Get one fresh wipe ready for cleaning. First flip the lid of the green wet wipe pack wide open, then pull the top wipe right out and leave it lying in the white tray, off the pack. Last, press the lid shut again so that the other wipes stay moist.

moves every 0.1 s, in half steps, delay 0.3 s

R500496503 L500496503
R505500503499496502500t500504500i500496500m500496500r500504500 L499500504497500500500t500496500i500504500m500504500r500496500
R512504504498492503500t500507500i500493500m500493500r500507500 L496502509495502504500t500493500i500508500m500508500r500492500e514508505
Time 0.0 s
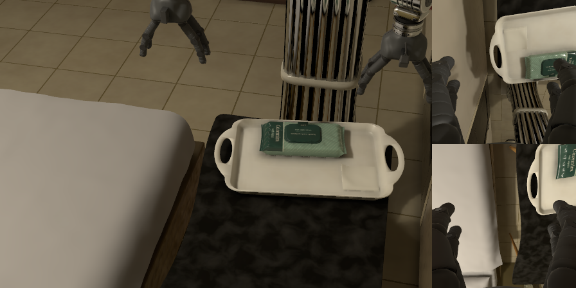C541 R470702574500600500597500475126t518426647i518574647m482574647r482426647e452651653 L593708537500600500403500525126t518574647i518426647m482426647r482574647e639678598

R521512505498486503500t500510500i500490500m500490500r500510500 L492508514492504504500t500490500i500510500m500510500r500490500e523514509
R529516508497480505500t500510500i500490500m500490500r500510500 L489512519488506506500t500489500i500510500m500510500r500490500e531520512
R536522511495474507500t500509500i500490500m500490500r500510500 L486518524484508509500t500491500i500510500m500510500r500490500e537526516
R542524510493470510500t500507500i500489500m500489500r500511500 L483518527483508510500t500493500i500511500m500511500r500489500e545524519
R551524511493468510500t500505500i500489500m500489500r500511500 L490524532483508510500t500495500i500511500m500511500r500489500e547528523
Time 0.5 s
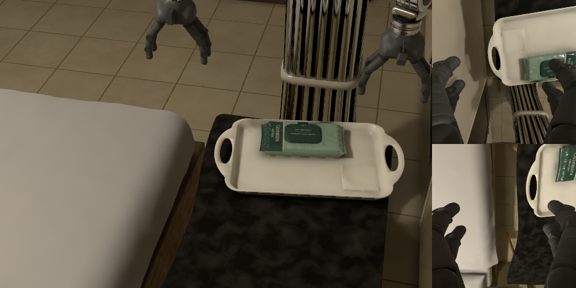C541 R473704574497600498599502484111t518437647i518563647m482563647r482437647e452653653 L592710539497600495404499528111t518563647i518437647m482437647r482563647e643681600

R562520512493468510500t500505500i500489500m500489500r500511500 L500526532482508512500t500495500i500511500m500511500r500489500
R518490503499500502500t500506500i500489500m500489500r500511500 L518496503499500502500t500494500i500511500m500511500r500489500
R495478497t500507500i500489500m500489500r500511500 L516494499t500493500i500511500m500511500r500489500
Rt500508500i500489500m500489500r500511500 Lt500492500i500511500m500511500r500488500
Rt500509500i500489500m500489500r500511500 L513494499t500491500i500512500m500512500r500488500
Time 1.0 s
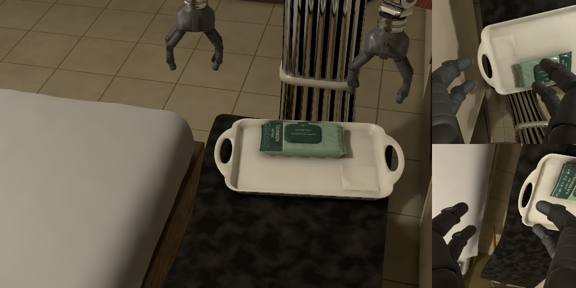C541 R481711576492599493600508505085t518447647i518548647m482548647r482453647e452656654 L586712543491599485406497533085t518553647i518452647m482452647r482548647e649684603

Rt500509500i500488500m500488500r500512500 Lt500491500i500512500m500512500r500488500
R512492501t500509500i500488500m500488500r500512500 L512498501t500491500i500505500m500505500r500495500
Rt500509500i500494500m500494500r500506500 Lt500491500i500505500m500505500r500495500e499506504
Rt500510500i500495500m500495500r500505500 Lt500491500
Rt500510500i500496500m500496500r500504500 L516502499502500501500t500495500e490514508
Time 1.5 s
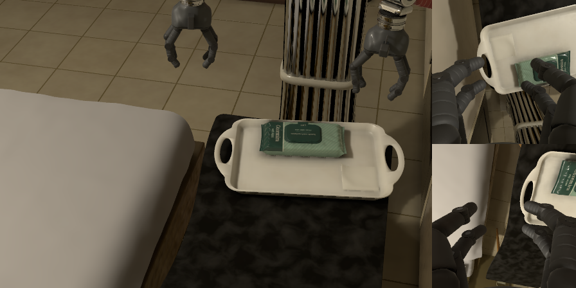C541 R479709576493600494600507500055t518460647i518531647m482531647r482469647e452655654 L585712544491598485406497534056t518540647i518468647m482468647r482532647e648684603

Rt500504499i500498499m500498499r500502499 Lt500495500e491514506
Rt500505499i500490498m500490498r500510498 L507500500500500500500t500496499i500506499m500506499r500495499e503498500
Rt500510497i500483495m500483495r500517495 L506498499t500493498i500511497m500511497r500490497
Rt500515496i500477492m500477492r500523492 Lt500492498i500513497m500513497r500487497
R505500496502500501500t500515495i500481492m500481492r500519492 Lt500500501i500496501m500496501r500504501
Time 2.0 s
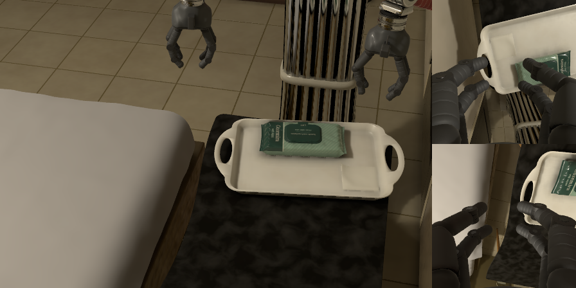C541 R480709576493600494600507500038t518471646i518524646m482524646r482476646e452655654 L585712544491599485406497534043t518530647i518471647m482471647r482529647e647686604

Rt500496502i500513504m500513504r500487504 Lt500503501r500508502
Le491512506
Le475526514
Le465534519
Le459532520
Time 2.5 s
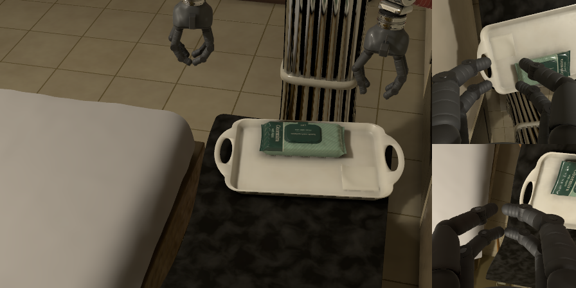C541 R480709576493600494600507500021t518479645i518516645m482517645r482483645e452655654 L585712543491598485406497534040t518528646i518472647m482472647r482528647e646686603

Le457528519
Le467520516
hold
hold
R500496503
